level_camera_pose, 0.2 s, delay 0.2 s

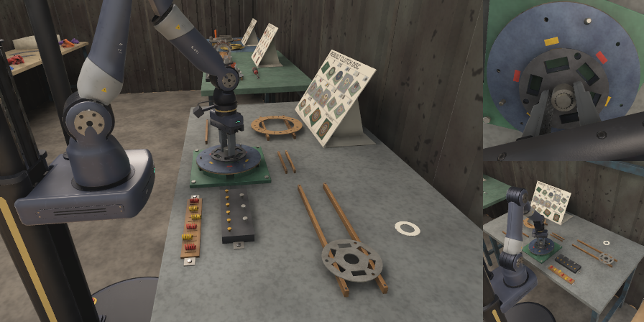R -56 437 932, -1 100 0, -63 0 78, 29. Base. Camera 498, -1 46 89, 100 3 0
R486609483499600500437500578029 B500500500

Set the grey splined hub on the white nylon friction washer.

R486609483500600500438500578021
